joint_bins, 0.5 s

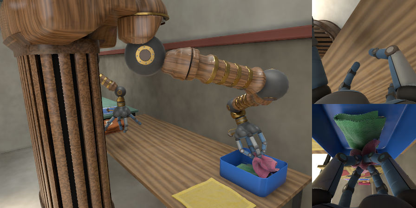R joints 37 77 -111 85 62 -95 105, 700 -337 139, -5 -52 -85, 65 -66 37, 17, tips 0 -20 178, 16 -7 175, 6 17 177, -13 4 175. L joints 87 97 -130 121 74 -52 -61, 418 525 139, 0 0 -100, 14 99 0, 44, tips 0 32 179, 146 0 157, 0 -32 179, -144 0 159. Torso joints 459. Base. Camera -314 -770 649, 62 76 -22, 77 -64 -4

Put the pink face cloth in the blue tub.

130 116 136 125 128 144 125 3 128 128 128 128 128 128 128 128 128 128 128 128 128 128 128 128 128 128 128 57 128 128 128 128 128 128 128 128 128 128 128 128 128 128 128 128
